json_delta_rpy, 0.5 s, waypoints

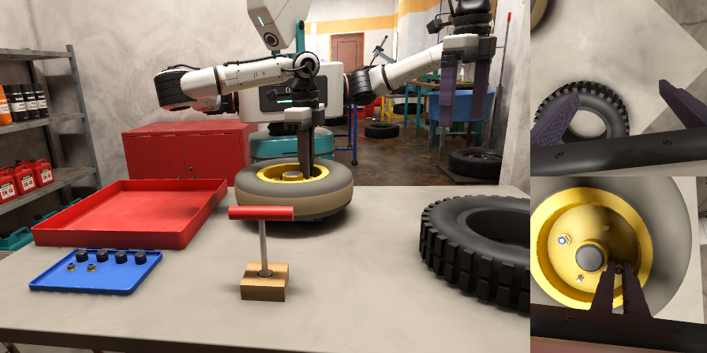R 351 -6 947, 0 0 -100, -79 61 0, 12. L 463 316 1078, 0 1 -100, -53 85 0, 128. Base. Camera 1179 -169 1197, -95 6 -29, 8 99 -6

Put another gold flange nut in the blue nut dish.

{"right": {"position": {"x": 0.1, "y": -0.1, "z": 0.1}, "rotation": {"roll": 0.0, "pitch": 0.0, "yaw": 65.2}, "grip": 0.06}, "left": {"position": {"x": -0.1, "y": 0.0, "z": -0.1}}, "base": {"forward": -0.1, "left": 0.0, "turn_left": 0.0}}
